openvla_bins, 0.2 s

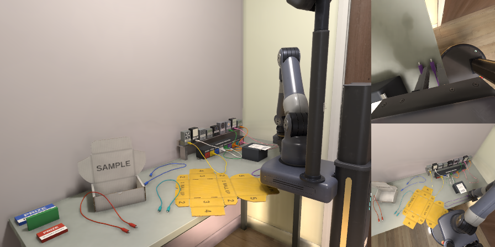R 575 182 1536, 18 93 33, 69 12 -71, 22. Base. Camera 549, -4 -98 -20

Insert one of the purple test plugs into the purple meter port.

128 139 130 128 128 128 51 128 128 128
